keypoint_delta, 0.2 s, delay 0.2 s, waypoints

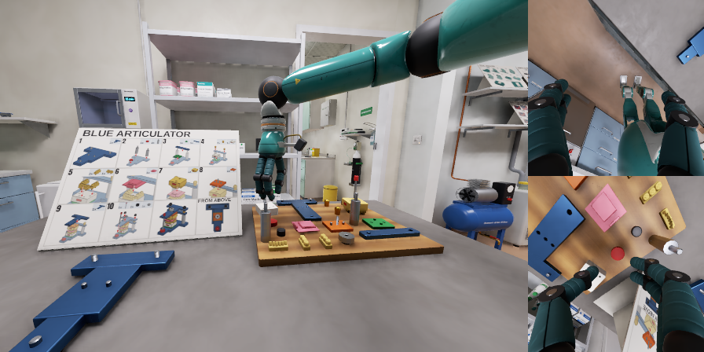R 22 110 437, 0 100 0, -49 0 -87, 44, tips 0 -33 146, 12 28 147, -12 28 147. L -367 -17 -54, 0 100 0, 70 0 72, 126, tips 0 75 145, 12 -74 147, -12 -74 147. Base. Head -46 9. Camera 214, 0 16 99, 100 0 0

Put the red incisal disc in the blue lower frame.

R501516501495501492501499504t500505500i500500500m500500500 L500499501499501501499500501 B500500500 E496500
